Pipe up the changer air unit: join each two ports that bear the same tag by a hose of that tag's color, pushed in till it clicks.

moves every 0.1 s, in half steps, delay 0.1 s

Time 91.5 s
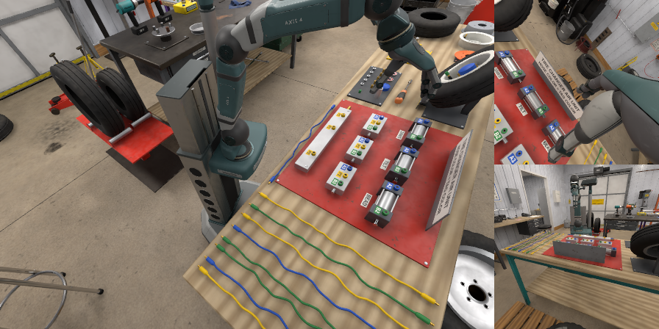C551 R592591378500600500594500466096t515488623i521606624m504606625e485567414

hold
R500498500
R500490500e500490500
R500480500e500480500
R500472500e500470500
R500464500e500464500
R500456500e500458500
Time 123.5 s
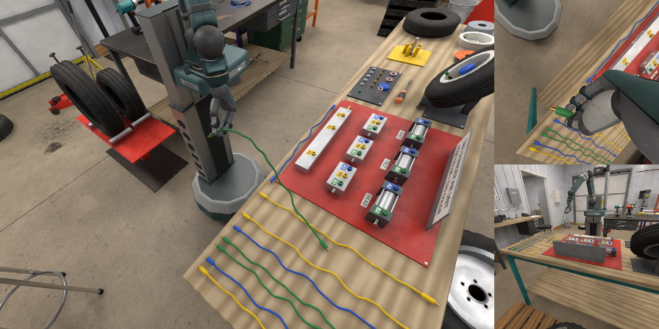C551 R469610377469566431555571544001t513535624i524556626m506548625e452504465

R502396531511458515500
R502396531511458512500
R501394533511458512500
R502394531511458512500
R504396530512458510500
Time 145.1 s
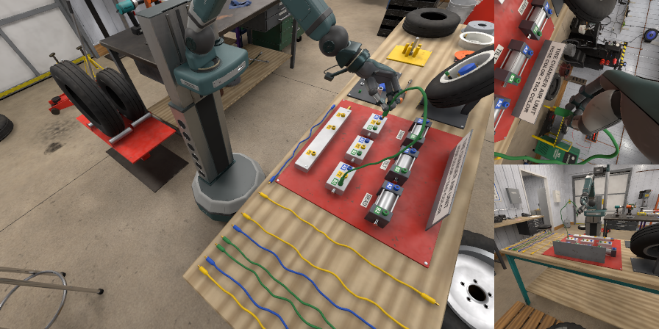C551 R594604380521557421597500525003t514536624i524556626m507551625e494522452

R585566462498498499500
R579574470
R565578479500498500500
R551578486500498500500
R538576493
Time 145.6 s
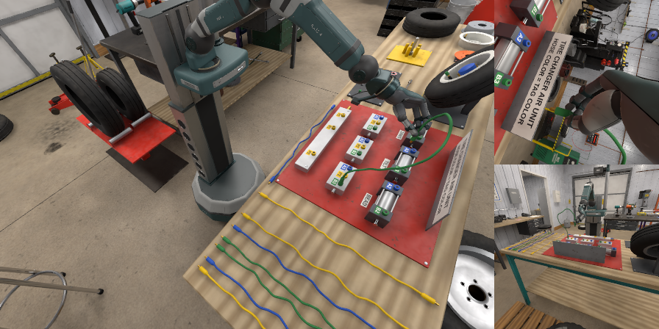C551 R615620369522557421597499526003t514536624i524556626m507551625e510546443

R525574498
R517570502
R511568502498498499500
R509564502
R507556501
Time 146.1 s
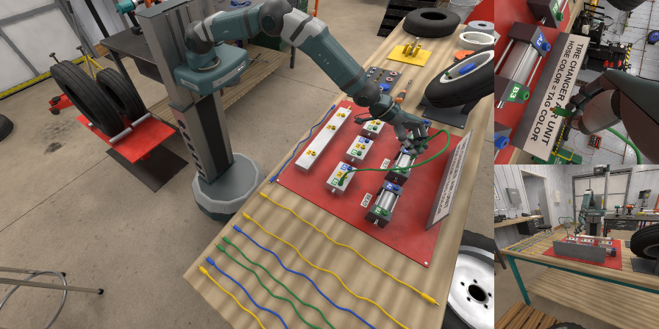C551 R621639368523557421596499527003t514536624i524556626m507551625e517563439

R506542500
R504528501
R502514501
hold
hold
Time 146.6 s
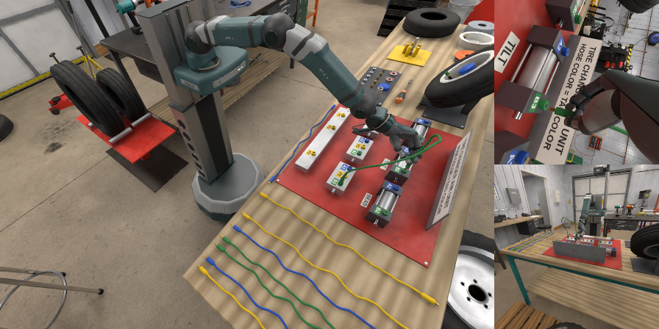C551 R623649368523556421596499528003t514536624i524556626m507551625e519571439

hold
hold
hold
R500502500504502498500
R500504500508504497500
R500504500508504497500
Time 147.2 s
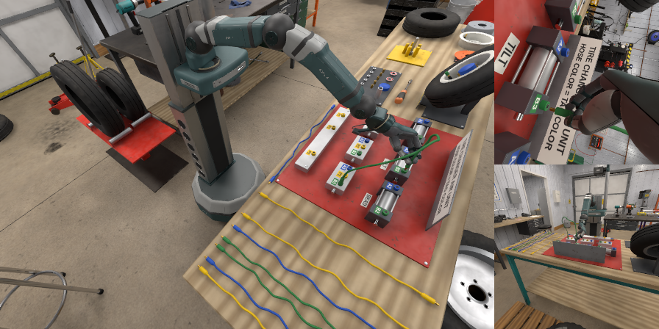C551 R623650368523558422596498526003t514536624i524556626m507551625e519571439

R500502500505504497500
R500502500
R500504500
R502508501
R502510501
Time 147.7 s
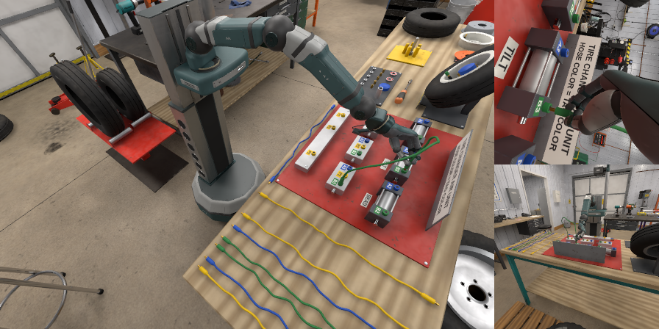C551 R623651368522560423597495524003t514536624i524556626m507551625e519572438

R500510500
R500508500500500500500
hold
R499508502
hold
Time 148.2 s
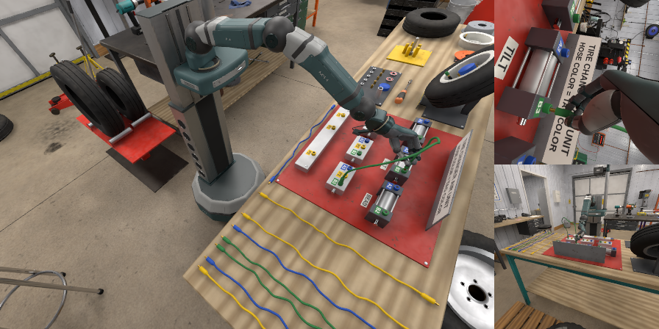C551 R623651368523559423597495525002t514536624i524556626m507551624e519573438

hold
hold
hold
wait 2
R500500500
R500494500
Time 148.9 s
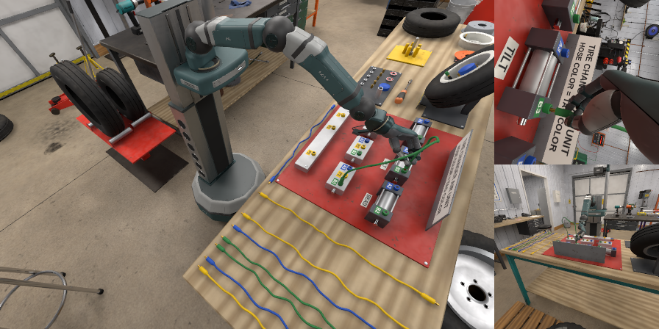C551 R623651368523559423597495525002t514536624i524556626m507551624e519573438

R499494502
Rt503516495i498492497m499494497
R499500502
R500506500
R500510500
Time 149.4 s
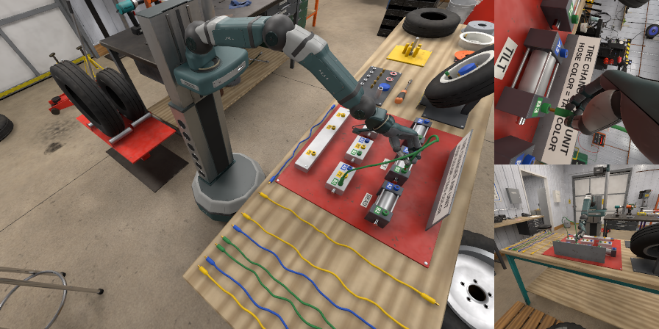C551 R623650368523560423597495525003t514536624i524556626m507551625e519572439

R498510499
Rt503517494i498491497m499493497
R500510500t503519493i498490496m499492496
Rt503521492i497489496m499491496
Rt504522491i497488495m499491495
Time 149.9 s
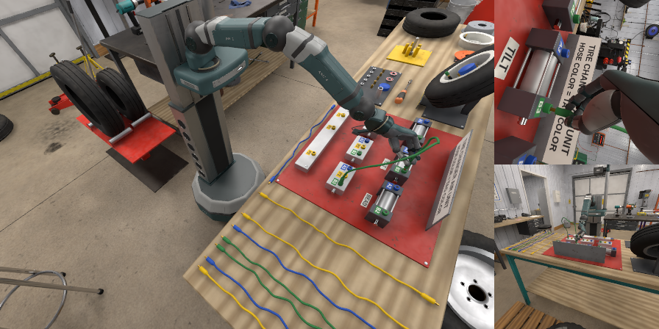C551 R623651368523559423597494525003t514536624i524556626m506551625e519573438

R499508502
R499502502
R500494500
R501494496
R502494494t503519493i498490496m500493496
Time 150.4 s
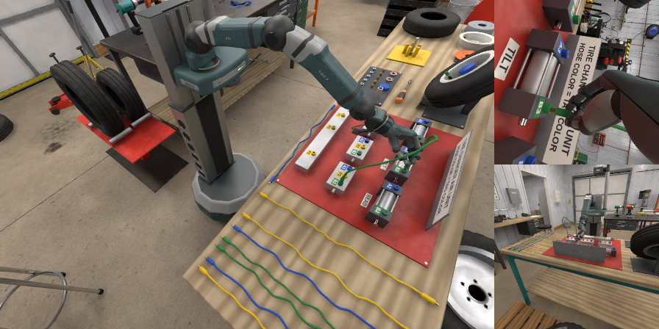C551 R623651368523560423597495525002t514536624i524556626m506551624e519572439

R503498497
hold
R500504500t503516495i498491497m499494497
R500506500
R500510500
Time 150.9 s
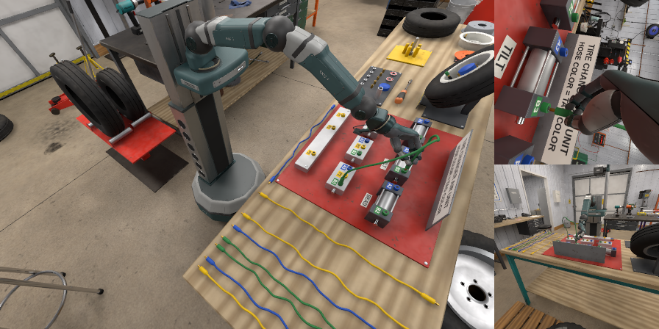C551 R623651368523560423597495524002t514536624i525556626m507551625e519573438

R500510500m499493497
R500508500
hold
hold
hold
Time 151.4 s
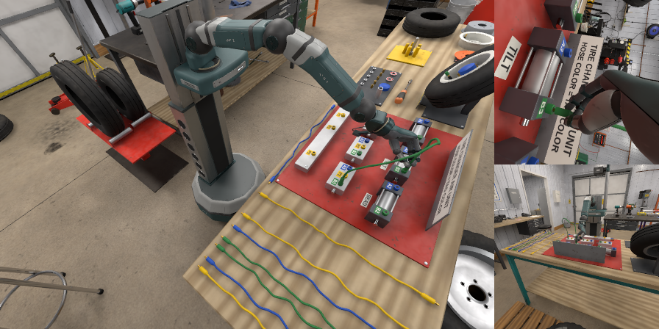C551 R623653368523560423597495524003t514536625i525556626m507551625e519575438

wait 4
R500504500t503520493i497489496m499491496
R500510500t503521492
R500518500m498491495
R500522500t503523492i497488496m498490495
R500530500t504525490i496487495m498489494
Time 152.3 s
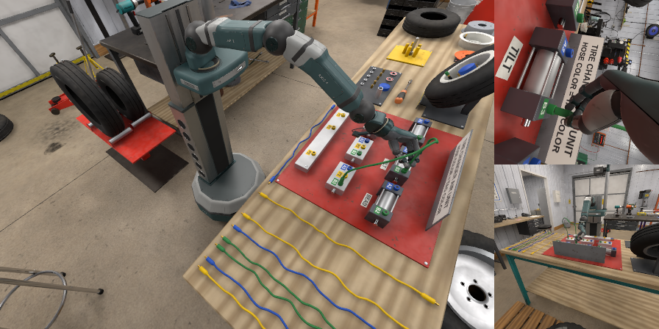C551 R623654368523559423597494524002t514536624i525556626m506550625e519576438

R500534500t505528488i496486494m499489494
R500538500t505529488i496486494m499489494
R500538500
hold
hold
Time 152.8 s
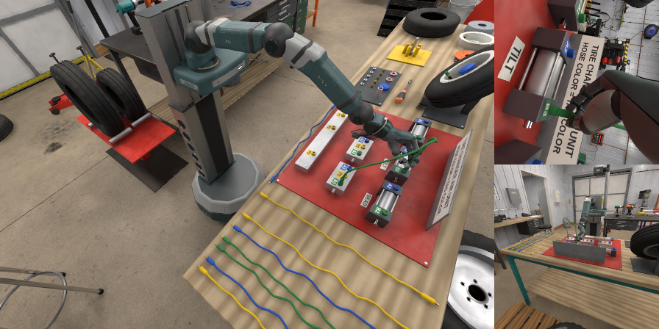C551 R623655368524558422597493525001t511536624i522555626m506549624e520578438

hold
hold
hold
hold
R499518502t508527489
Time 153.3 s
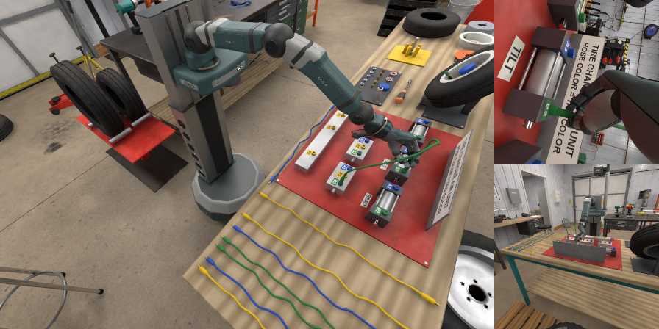C551 R624655367524558422597493524000t509537624i522555626m506548624e520578438

R499500504t509524490i499487495m499492495
R500492506t509523491
R500488506m500493496
Rt508522491i497488495m502496497
R499492507m502496498
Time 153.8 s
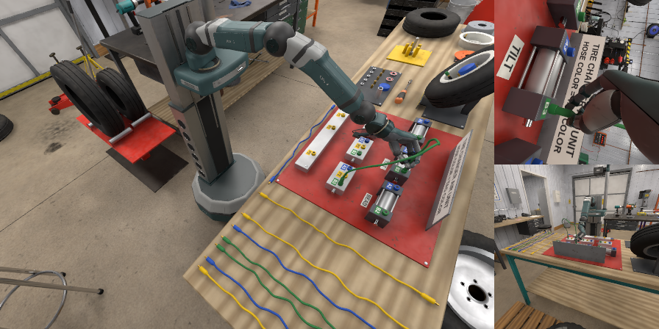C551 R624654367522560423597495524000t511538624i525556626m504545622e519576438

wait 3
Rt505522492
Rt505515495i498493497m499500499
Rt504502499i499502499m501510501
Rt503492500i500509500m500518502
R499496507t503491500i500510500m500518502
